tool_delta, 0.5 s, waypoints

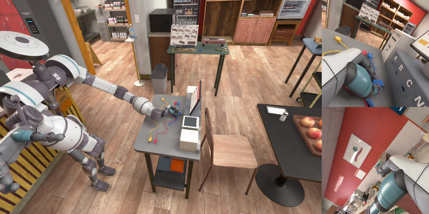R -346 351 232, 94 -3 -33, -33 -5 -94, 119, tips 21 -14 152, 30 130 154, 6 130 155. L 102 1007 1084, 83 56 3, 4 0 -100, 5, tips 23 -39 154, 24 -75 156, 8 -54 92. Base. Camera 1023, -4 65 76, 100 6 0

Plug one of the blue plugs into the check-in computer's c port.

R500500500t500500500i500500500m500500500 L515502489498500501495t500483495i503516495m500500492 B500500500
